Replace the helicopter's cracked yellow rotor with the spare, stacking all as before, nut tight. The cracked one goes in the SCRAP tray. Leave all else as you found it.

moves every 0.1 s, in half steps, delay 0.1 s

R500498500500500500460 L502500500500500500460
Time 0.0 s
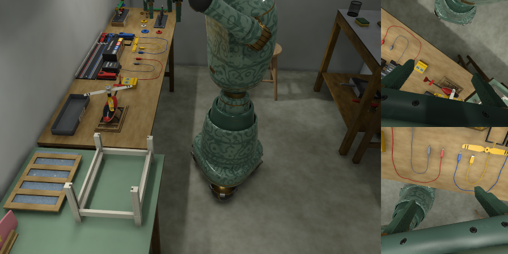C540 R448679712501600500465500594110e495647761 L487646627500600501535501406110e514602559

R499500488500500500460 L496504498500524500460
R498500468500502500460 L487512493500562500460
R494502444500504500468 L483520489500586500467
R488502425500504502500e441518458 L481520487500592500500e466564495
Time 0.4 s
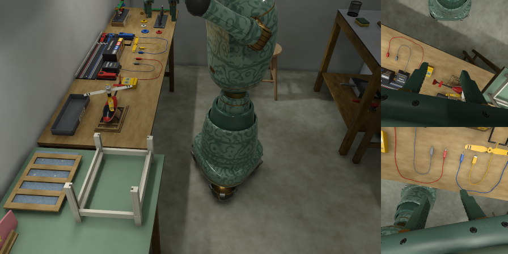C540 R447679705501600500466500594038e489651757 L485648625500600501496501400038e510609558

R490502415500504502500e438504452 L483520489498592500500e468566498
R492500414498504500500e442494452 L483520489498592500500e474554498
R493500430498504500500e455492457 L483520491500594500500e488536497
R494500450e470490470 L483520491500594500500e494524494
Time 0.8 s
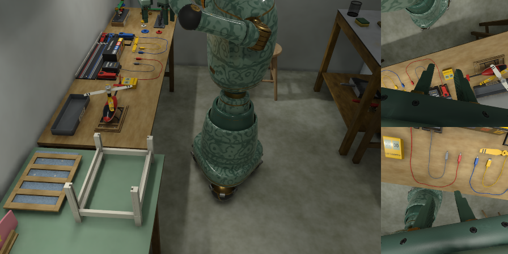C540 R445680688500600500469500595038e477650747 L481653623501600501431501428038e504621557

R498500470 L483520489498594502500e496518494
L483520489498594502500e497516492
L483518489500594500500e496516496
L485518491500594498500e496518496
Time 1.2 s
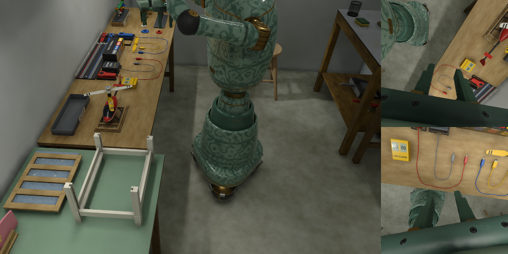C540 R444680684500600500469500595038e474649745 L476658621500600500400500492038e503625556

L483520489500592500500e496518496
L483520489500592500500e496524494
L483518489500594500500e496522496
L483518489498594500500e496522498
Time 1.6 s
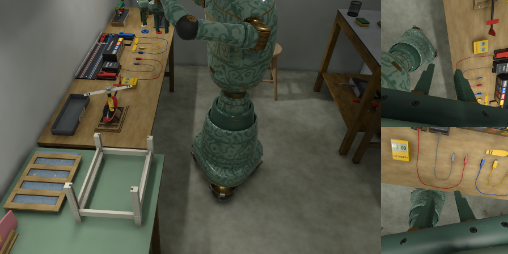C540 R444680684500600500469500595038e474650745 L472662618501600500420500560038e502630555

R502498500 L483520489498594502500e498518496
L483520491500594500500e498520496
L483520489500594500500e498518496
L483520489500594500500e498518496
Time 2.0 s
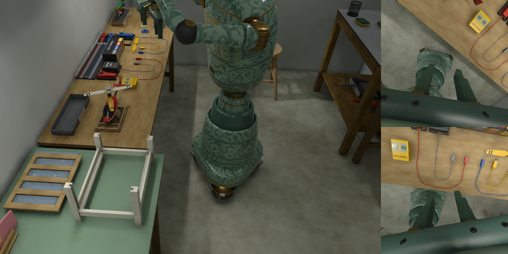C540 R444680684500600500469500595038e475649745 L468667616500600500480500598038e502634555

L483518489500594500500e498522498
L483518489500594500500e498524498
L483518489500594500500e498520498
L483520489500594500500e496520502
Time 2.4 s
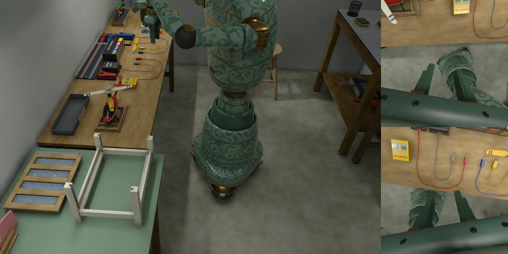C540 R444680684500600500469500595038e474650745 L464671614500600500550500587038e501639555

L483520489500594500500e498520500
L485520491500594500500e498520500
L485518491500590500500e498528502
L483518491500588500500
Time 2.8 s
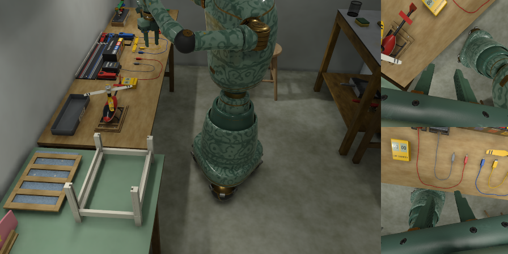C540 R444680684500600500469500595038e474649745 L460676611500600500594499533038e501644555

L487512493500564500500
L496504496500528500500
hold
hold
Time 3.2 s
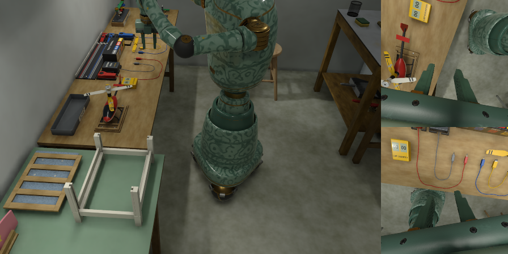C540 R444680684500600500469500595038e475649745 L459677610501600500600499504038e500648556

hold
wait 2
L504498502
hold
hold
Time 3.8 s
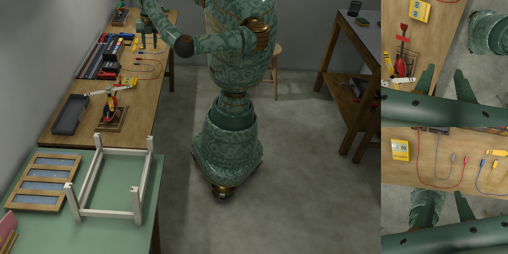C540 R444680684500600500469500595038e474649745 L459677610500600500600500504038e500648556

hold
R500506500e500492500 L500506500
R500520500e500496506 L500520498e495504490
R500536500e498512506 L498538498e493512484
R498548498500500498500e496524506 L498548498e491524485
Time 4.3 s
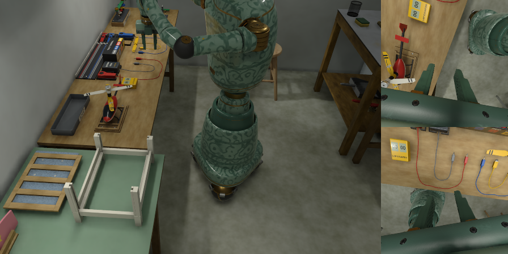C540 R444683684500600500470500595038e475650746 L459681610500600500600500504038e499650554

R498548500e496528504 L500548500e489530487
R502542500e496532504 L502544500e489530487
R504536500e496532504 L502536502e489526489
R502532502e496532504 L502530502e489522491
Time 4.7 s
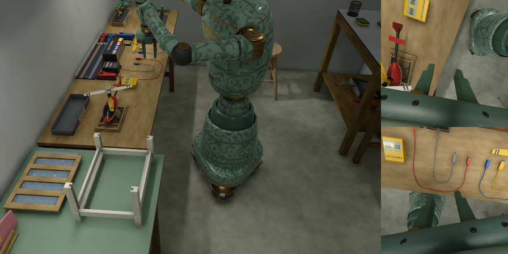C540 R444694684501600500469500595038e474657747 L458692610500600500600500505038e497657551

R502520502500500502500e494528502 L504518502e489512491
R504504500 L504504500
hold
hold
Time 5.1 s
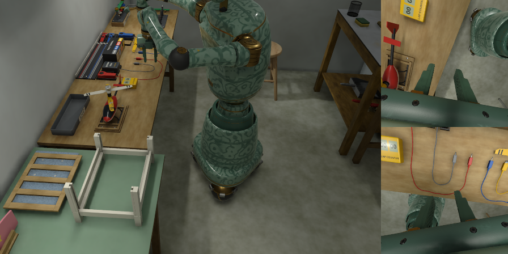C540 R444697684500600500469500595038e473661747 L459695610500600500600500504038e496658550

hold
hold
hold
B502500500
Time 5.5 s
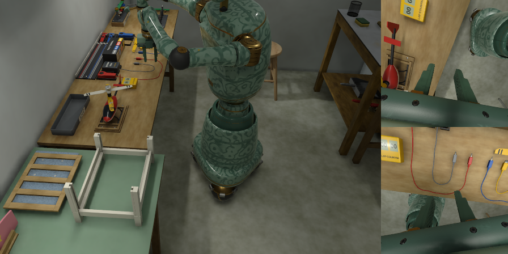C540 R444698684500600500470500595038e473661747 L459695610500600500600500504038e496658550

B504501501
B506502501
B508502501
B510503502
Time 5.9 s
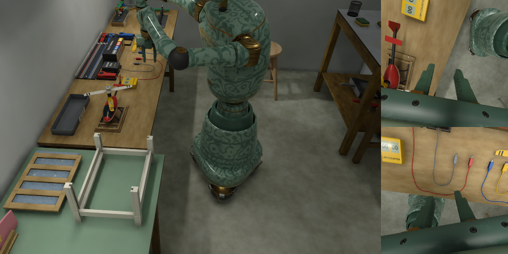C540 R443698682500600500469500595038e471661746 L457695609500600500600500505038e494658548

B512504502
B514504502
B516504503
B518505503
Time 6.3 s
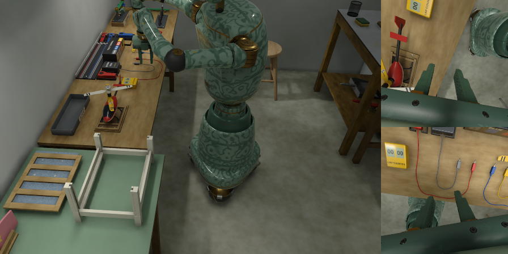C540 R438697678500600500469500595038e465661741 L453695605500600500600500505038e489658544

B519506503
B520506503
B522506503
B523506504
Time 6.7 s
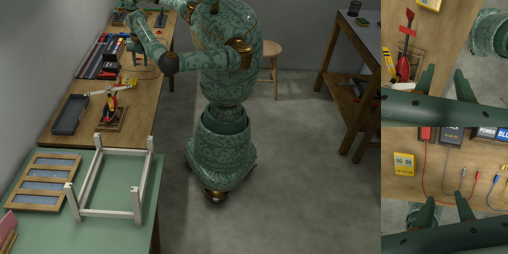C540 R430697671500600500468500595038e456661734 L446695598500600500600500506038e483658537

B523506504
B523506504
B524507504
B524507504
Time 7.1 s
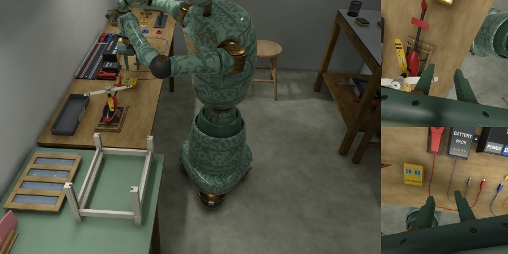C540 R421697663500600500467500594038e446661727 L438695590500600500600500508038e475658530

B524507503
B524507503
B523506504
B522506504
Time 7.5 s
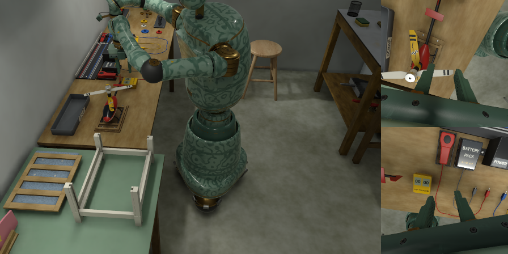C540 R412698655500600500466500594038e437661719 L429695582500600500600500509038e468658522

B521506504
B520506503
B519505503
B518505503
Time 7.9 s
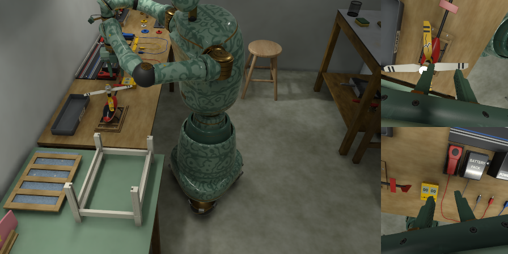C540 R404698647500600500464500593038e428661711 L422695575500600500600500510038e461658515

B516504503
B514504502
B512503502
B510503501
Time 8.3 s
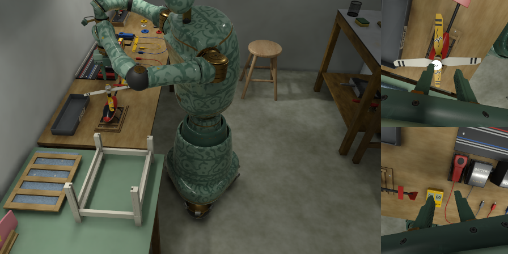C540 R398698642500600500464500593038e422661707 L417695569500600500599500511038e457658511

B508502501
B505502501
B503501501
hold
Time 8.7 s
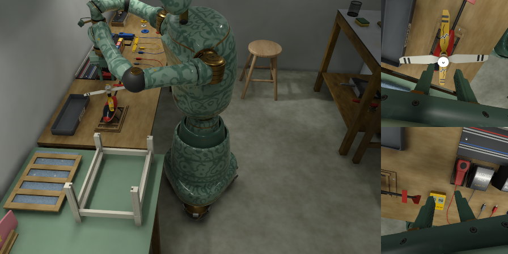C540 R395698639500600500463500593038e420661704 L414695567500600500599499511038e455658509

hold
hold
hold
L502502500
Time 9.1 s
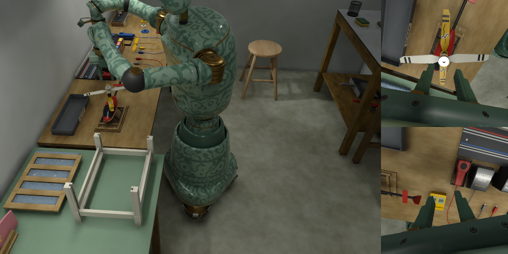C540 R395698639500600500463500593038e420661704 L414695567500600500599500511038e455658509

L500520502
L498536504
L500542504
L502540502
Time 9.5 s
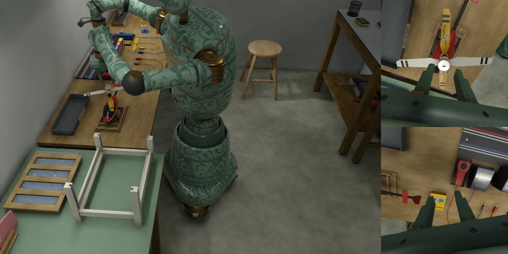C540 R395698639500600500463500593038e420661704 L414702567501600500599499511038e455664509

L500530500
L500520500
L502510500
hold
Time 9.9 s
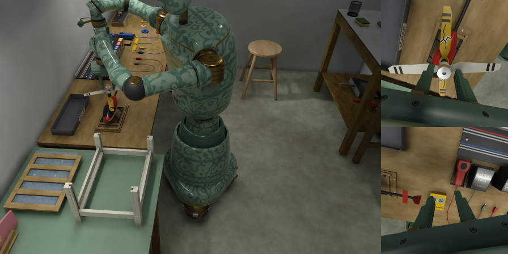C540 R395698639500600500463500593038e420661704 L414707567500600500599500511038e455668509

hold
L500498500500500500462
hold
hold
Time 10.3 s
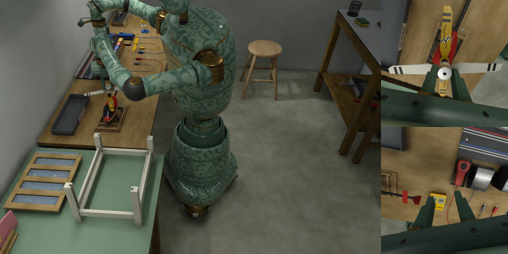C540 R395698639500600500463500593038e420661704 L414707567501600500599499511025e455668509

hold
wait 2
L502500502500488502500
L502500502500466502500
L502500500500438500500
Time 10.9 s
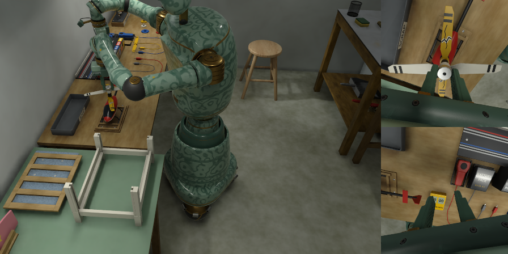C540 R395698639500600500463500593038e420661704 L414707567500600500597500522025e455667509

L502502500500410500500
L502502500500396500500
L502502500500392500500
L504502500500392500500
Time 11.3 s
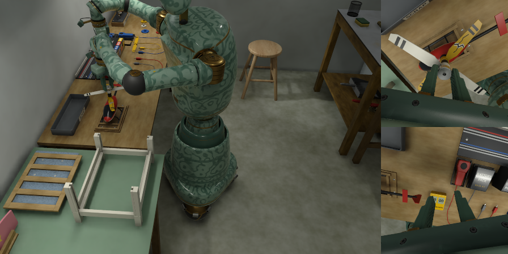C540 R395698639500600500463500593038e420661704 L414707567500600500556500583025e456658508

L504502500500392500500
L504502500500392500500
L502502500498392500500
L502502500498392500500
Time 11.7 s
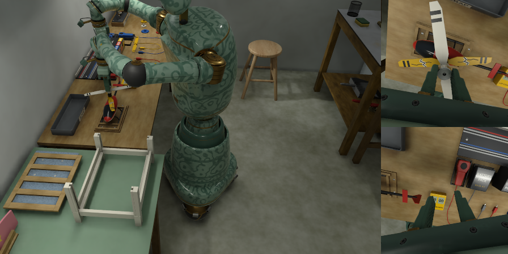C540 R395698639500600500463500593038e420661704 L414707567500600500476499597025e457649508

L504502500500392500500
L504502500500392500500
L504502502498394498500
L504502502498394498500
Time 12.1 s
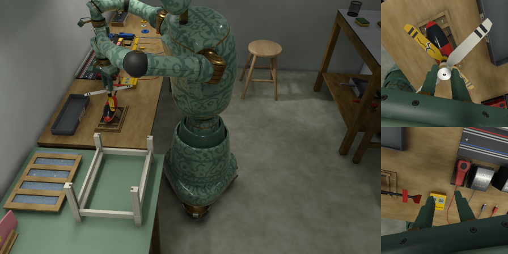C540 R395698639500600500463500593038e420661704 L414707567500600500412499548025e458640510

L504500500500392500500
L504500500500392500500
L504502500498392498500
L502502500498394498500
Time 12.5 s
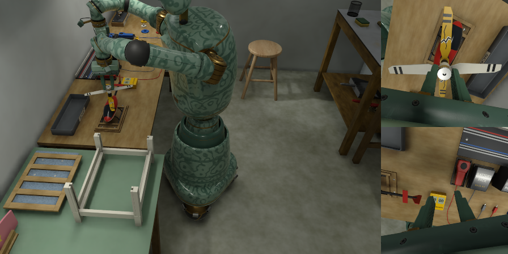C540 R395698639500600500463500593038e420661704 L414707567500600500406500467025e460631515

L504502500498394500500
L504500500500392500500
L504502500500392500500
L502502500498392500500
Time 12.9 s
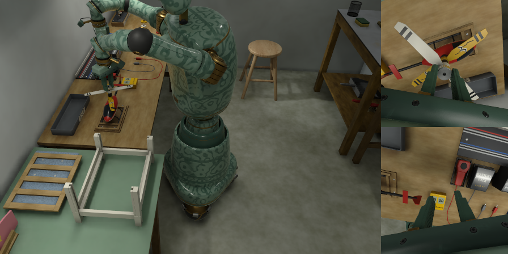C540 R395698639500600500463500593038e420661704 L414707568500600501461500408025e463624521

L504500500498392498500
L504500500498394498500
L504500500498394500500
L502500498498392500500
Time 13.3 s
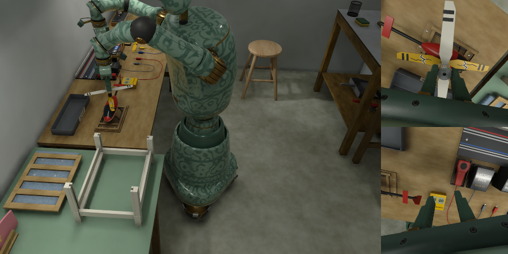C540 R395698639500600500463500593038e420661704 L414707568500600501542501409025e465617529

L502502498498392500500
L502502498498418498500
L504502498498462498500
hold
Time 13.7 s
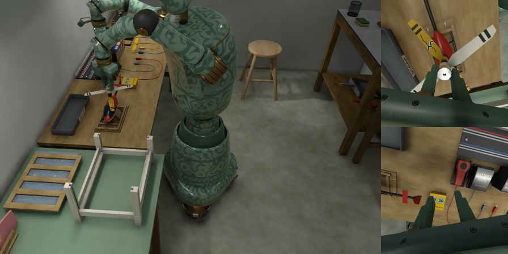C540 R395698639500600500463500593038e420661704 L414707568500600501585501448025e466615533

hold
L502498500500500500500
hold
hold
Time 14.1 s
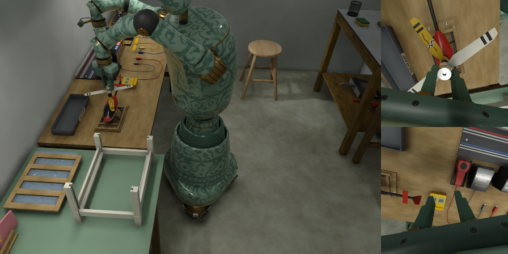C540 R395698639500600500463500593038e420661704 L414707567499600501586501449025e466614533

hold
L502500500498526498515e492514480
L504502500496554498500e482536450
L504502500498582500500e473562424
L500500498500604500500e475572422
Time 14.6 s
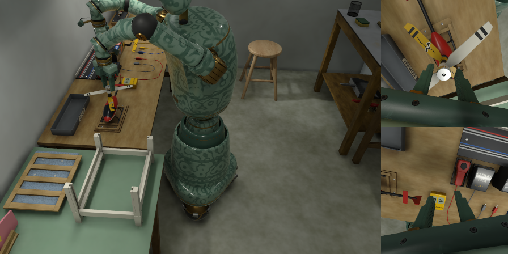C540 R395698639500600500463500593038e420661704 L414707568500600499568499426040e463622523

L498498496502612500500
L500498500500614500500
L500500502500616500500
L500500500500614498500
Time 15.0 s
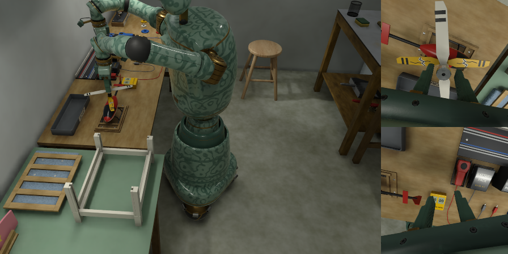C540 R395697639500600500463500593038e420661704 L414707567500600500487500401040e459635513

L500500498500614498500
L502500502500616500500
L502500502500616500500
L502498500500614498500
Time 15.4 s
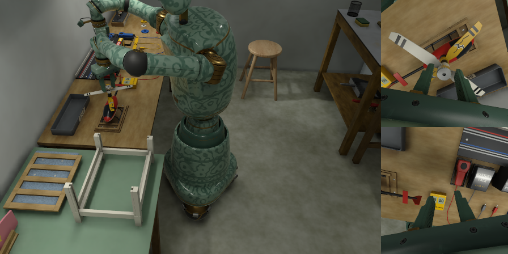C540 R395698639500600500463500593038e420661704 L414707567500600500415500448040e457645509

L500498500500614498500
L500500502500616500500
L502500500500616500500
L502500500500614500500
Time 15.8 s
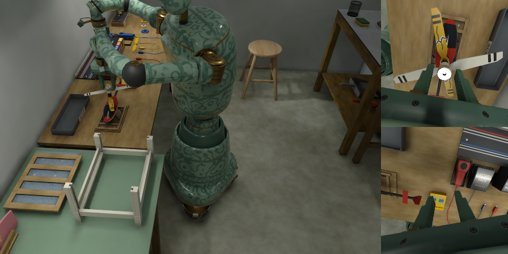C540 R395698639500600500463500593038e420661704 L414707567500600500406500534040e456655508

L500500500500616500500
L500498502498616500500
L502498502498614500500
L502500500500614500500
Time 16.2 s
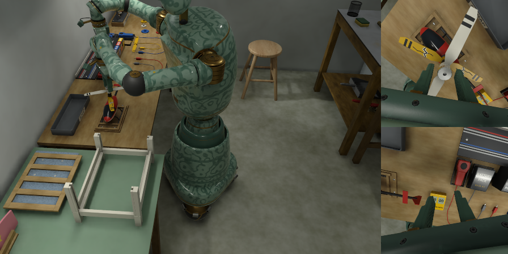C540 R395698639500600500463500593038e420661704 L414707567500600499467500595040e455664509

L500500500500616498500
L500500500500616498500
L502498500500614500500
L502498500500606500500e500514504
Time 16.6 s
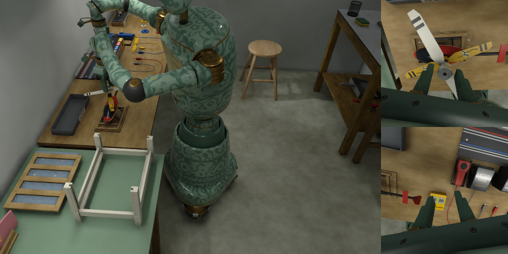C540 R395698639500600500463500593038e420661704 L414707567500600500553500585040e455673511

L502500502498566500500
L500500500498522500500
hold
hold
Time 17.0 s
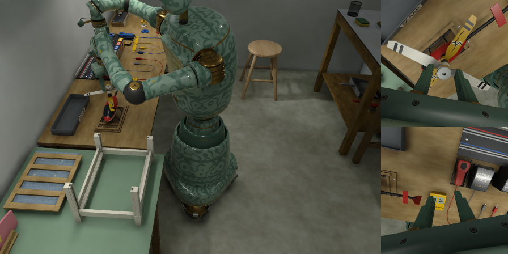C540 R395698639500600500463500593038e420661704 L414707567500600499582500557040e455673511

L502498500500496500480
L502498500500476500500
L502498500500452500500
L502498500500424502500
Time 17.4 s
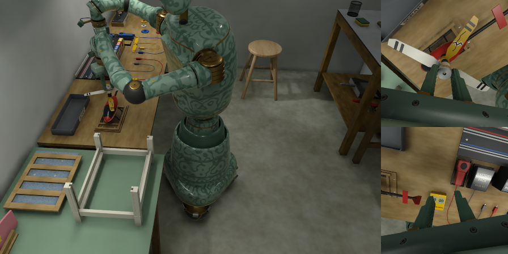C540 R395698639500600500463500593038e420661704 L414707567500600499574500567026e455671510

L502500500500404502500
L502502500500396502493
L502502500500394502504
L502502500500394502500
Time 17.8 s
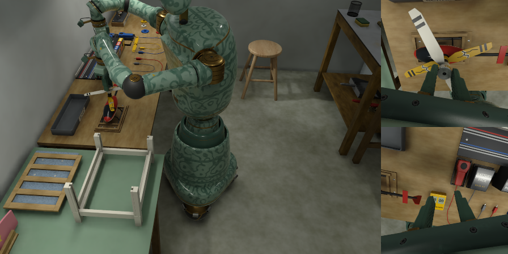C540 R395698639500600500463500593038e420660704 L414707567500600500510500599026e455662508

L502502500500394500500
L502502500500394500500
L502502500500396500500
L502504500500394500500
